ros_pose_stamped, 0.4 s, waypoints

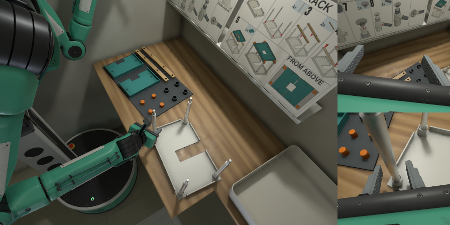R 342 -254 872, 74 35 -58, 43 -90 0, 45. L 556 154 1233, 75 -45 -48, -54 -84 -6, 110. Base. Camera 137 -609 1610, 34 44 -83, 84 -54 6
right_pose: {position: {x: 0.3424, y: -0.2543, z: 0.8721}, orientation: {x: -0.867, y: -0.194, z: -0.448, w: 0.100}}
right_gripper: {position: 0.0446}
left_pose: {position: {x: 0.5560, y: 0.1543, z: 1.2333}, orientation: {x: 0.820, y: -0.259, z: 0.496, w: 0.120}}
left_gripper: {position: 0.1100}
base: {forward: 0.0000, left: 0.0000, turn_left: 0.000}

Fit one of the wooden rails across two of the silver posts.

right_pose: {position: {x: 0.3199, y: -0.2630, z: 0.8882}, orientation: {x: -0.867, y: -0.198, z: -0.447, w: 0.102}}
right_gripper: {position: 0.0406}
left_pose: {position: {x: 0.5562, y: 0.1540, z: 1.2331}, orientation: {x: 0.820, y: -0.259, z: 0.496, w: 0.120}}
